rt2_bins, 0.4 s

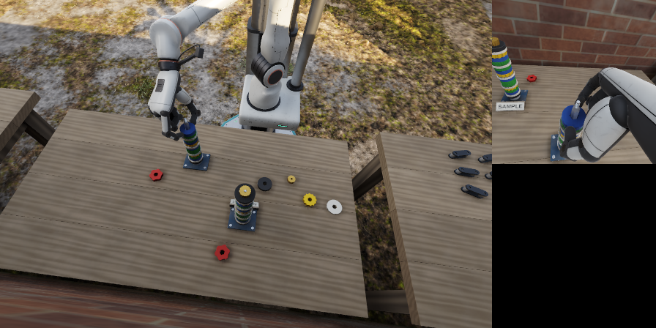R 457 -249 213, 18 39 -90, 91 -41 0, 28, tips 23 33 157, 23 100 159, 9 64 89, -14 60 80, -31 60 73. Base. Camera 922 -24 853, -49 -2 -87, -11 99 4

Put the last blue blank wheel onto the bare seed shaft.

0 122 114 160 128 128 137 197 127 125 132 127 131 132 128 127 131 128 127 130 128 128 129 128 128 128
